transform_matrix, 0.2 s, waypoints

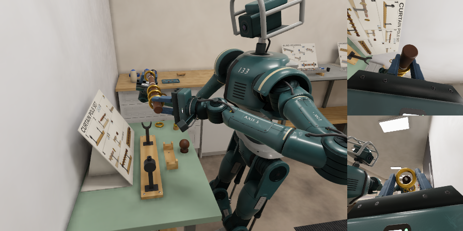R 476 -209 326, -16 65 74, 98 0 21, 53. L 473 169 330, 80 -59 -8, 10 0 99, 27. Base. Camera 518 833 605, -14 -89 -43, -99 16 -1
right matrix: -0.133 0.978 -0.161 0.476 -0.758 0.004 0.652 -0.209 0.638 0.209 0.741 0.326; gripper: 0.053
left matrix: 0.591 0.104 0.800 0.473 0.804 0.003 -0.594 0.169 -0.064 0.995 -0.082 0.330; gripper: 0.027
base: 0.000 0.000 0.000

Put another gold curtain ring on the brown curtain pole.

right matrix: -0.136 0.977 -0.164 0.471 -0.763 0.002 0.646 -0.202 0.632 0.213 0.745 0.328; gripper: 0.044
left matrix: 0.599 0.101 0.795 0.472 0.798 0.014 -0.603 0.161 -0.072 0.995 -0.072 0.332; gripper: 0.000
